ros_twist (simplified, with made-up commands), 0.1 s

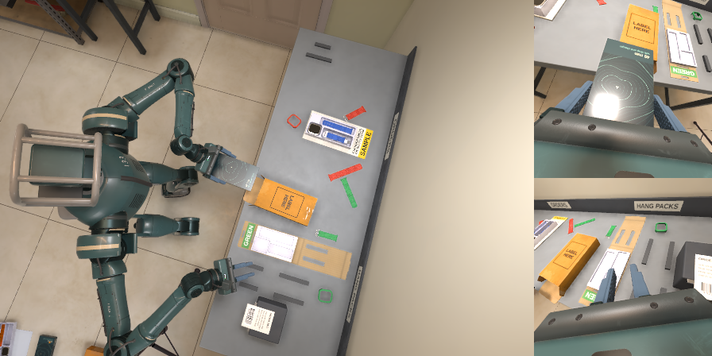R 516 -329 156, 83 11 -55, 14 -99 1, 26. L 448 49 99, 67 -31 -67, -41 -91 1, 100. Base. Camera 585 -208 1243, 1 18 -98, 100 -7 0

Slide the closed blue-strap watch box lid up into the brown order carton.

right_twist: {linear: {x: 0.000, y: 0.000, z: 0.000}, angular: {x: 0.00, y: 0.00, z: 0.00}}
right_gripper: {position: 0.026}
left_twist: {linear: {x: -0.100, y: -0.022, z: -0.065}, angular: {x: 0.00, y: 0.03, z: -0.06}}
left_gripper: {position: 0.095}
cmd_vel: {linear: {x: 0.000, y: 0.000}, angular: {z: 0.00}}
